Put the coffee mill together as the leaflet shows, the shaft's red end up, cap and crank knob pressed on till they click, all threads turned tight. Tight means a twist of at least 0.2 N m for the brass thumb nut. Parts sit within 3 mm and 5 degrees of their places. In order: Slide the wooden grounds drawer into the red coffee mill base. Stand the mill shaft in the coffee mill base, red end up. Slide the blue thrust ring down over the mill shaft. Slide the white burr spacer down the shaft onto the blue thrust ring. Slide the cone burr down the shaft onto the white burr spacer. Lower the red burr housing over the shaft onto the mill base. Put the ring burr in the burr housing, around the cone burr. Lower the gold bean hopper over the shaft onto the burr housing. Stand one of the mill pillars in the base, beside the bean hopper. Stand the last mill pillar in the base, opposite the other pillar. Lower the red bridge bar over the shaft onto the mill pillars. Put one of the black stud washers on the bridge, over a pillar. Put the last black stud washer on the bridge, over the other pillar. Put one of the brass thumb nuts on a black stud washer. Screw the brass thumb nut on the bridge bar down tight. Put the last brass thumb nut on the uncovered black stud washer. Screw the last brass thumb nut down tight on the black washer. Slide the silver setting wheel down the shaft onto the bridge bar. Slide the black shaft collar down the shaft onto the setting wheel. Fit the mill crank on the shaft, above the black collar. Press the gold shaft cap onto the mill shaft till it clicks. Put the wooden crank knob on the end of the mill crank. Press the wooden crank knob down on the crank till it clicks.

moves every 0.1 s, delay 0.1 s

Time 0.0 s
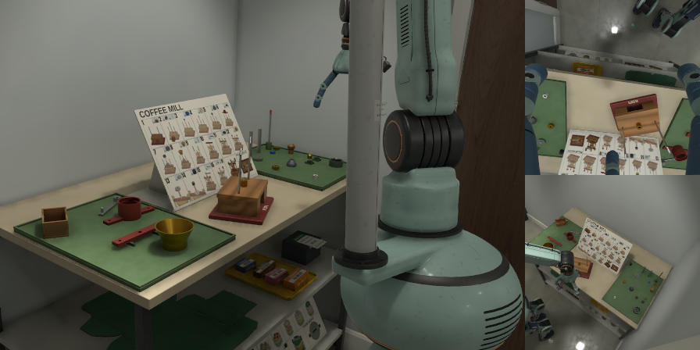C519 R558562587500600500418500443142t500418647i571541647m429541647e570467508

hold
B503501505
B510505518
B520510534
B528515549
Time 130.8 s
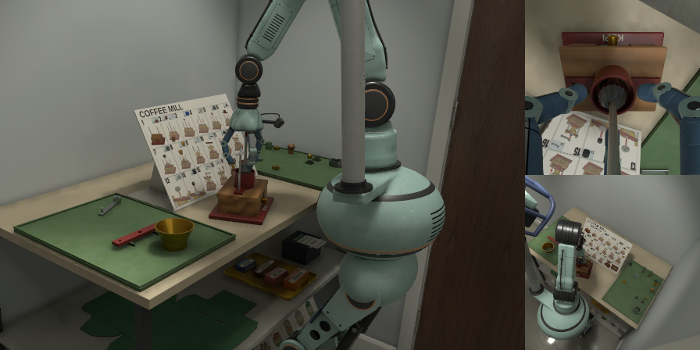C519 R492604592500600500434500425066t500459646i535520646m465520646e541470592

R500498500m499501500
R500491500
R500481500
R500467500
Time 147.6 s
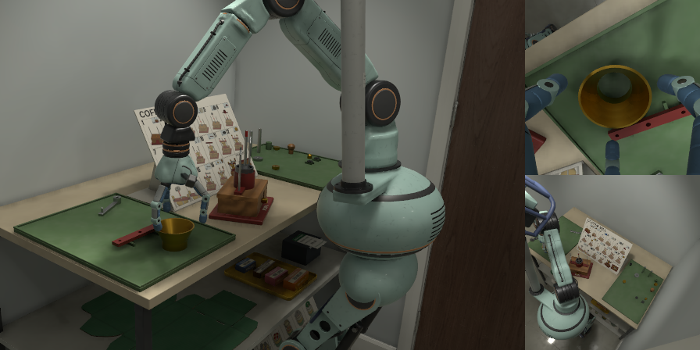C519 R455622524500600500400500502106t500439647i552531647m447530647e506498557

R499530500500500501500
R500525500
R501517500
R500508500
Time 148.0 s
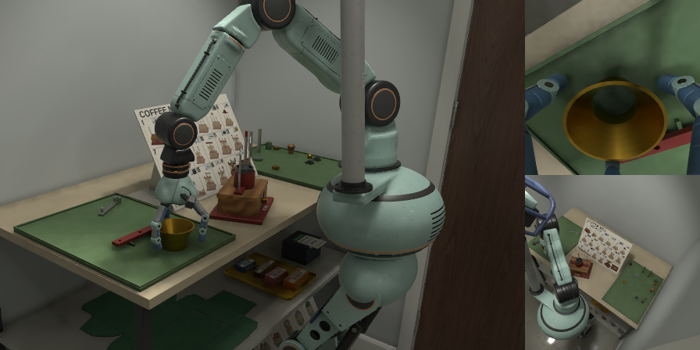C519 R455633524500600500400500502106t500439647i552531647m447530647e501504555

hold
hold
Rt500506500i495497500m505497500
Rt500512500i490494500m510494500
Rt500511500i490494500m510494500
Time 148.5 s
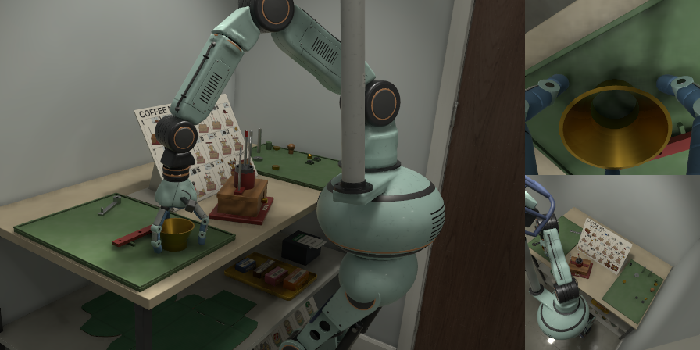C519 R455633524499600500400499502096t500445647i548528647m451528647e501504555

Rt500507500i490494500m510494500
Rt500504500i490494500m510494500
Rt500503500i490494500m510494500
Rt500511500i490494500m511494500
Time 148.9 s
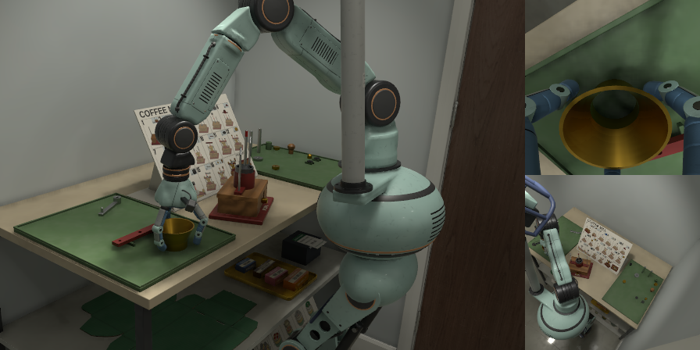C519 R455633524499600500400499502072t500453647i536521647m464521647e501504555

Rt500512500i495497500m505497500
Rt500512500i495497500m505497500
Rt500500499i495497499m505498499
Rt500501498i490494497m510495497
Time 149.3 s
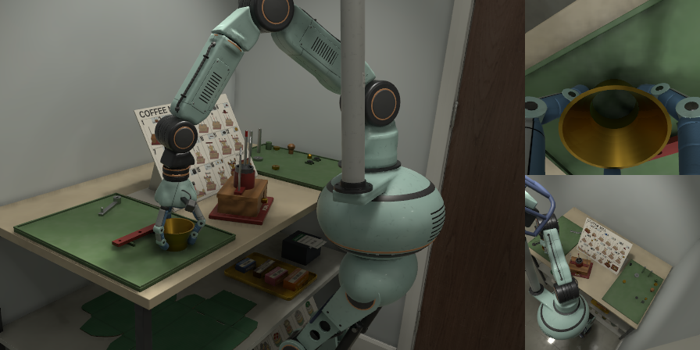C519 R455633524499600500400499502057t500464647i532518647m468518647e501504555

Rt500506497i484491494m516491494
Rt500508498
Ri484494495m515494495
hold
Ri485495495
hold
R500498500
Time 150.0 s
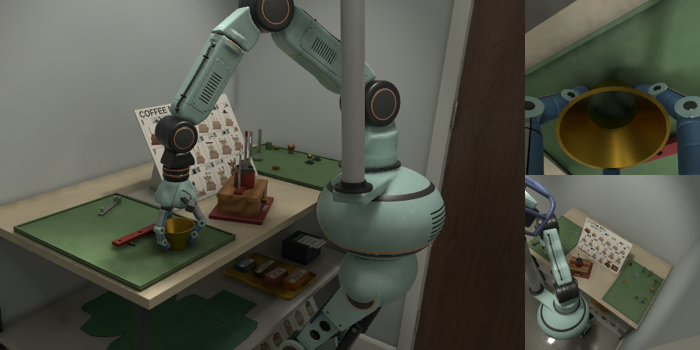C519 R455633524499600500400499502054t500464645i531516646m469516646e501504555

R501490501
R502480504
R506470511500501500500
R510461518500502500500
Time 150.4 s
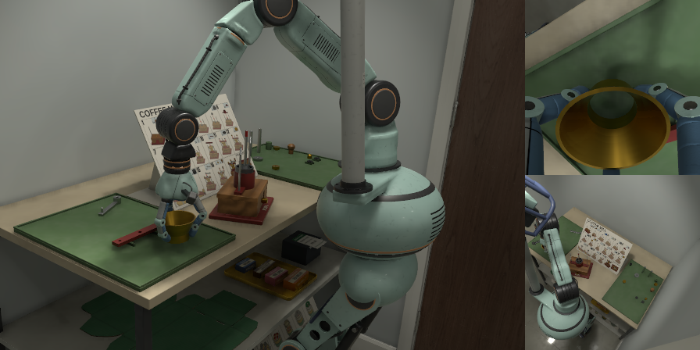C519 R457623528499600500400499503054t500464645i531516646m469516646e505498558

R513457524500502500500
R516457528500503500500
R517458530500503500500
R517459531500503500500
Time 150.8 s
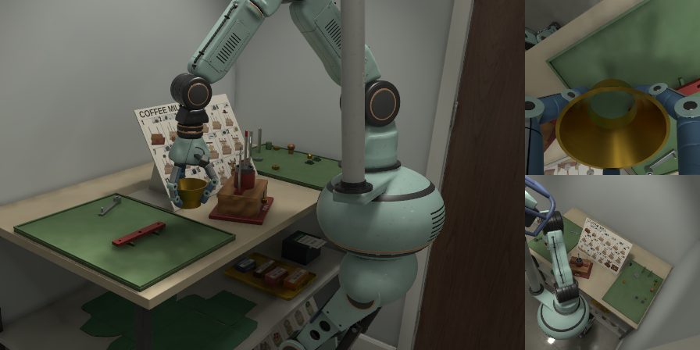C519 R463607538498600499400498506054t500464645i531516646m469516646e518484569

R517460533501504500500
R518461533501504500500
R519463535501503500500
R519465536501503500500i484495495m516494495
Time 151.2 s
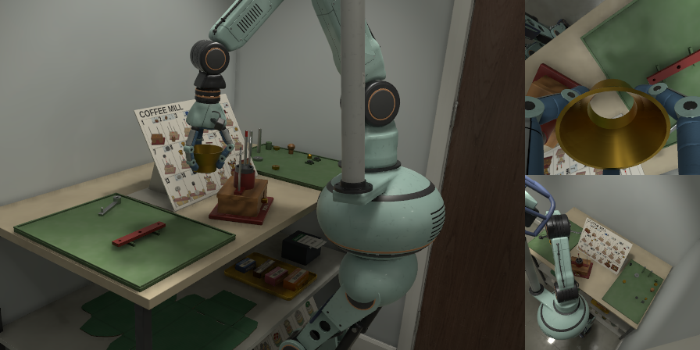C519 R471590553497600499401497511054t500464645i531516646m469516646e534473580

R520466537501503500500
R520468537501503500500
R521469540501503500500
R522472541501503500500
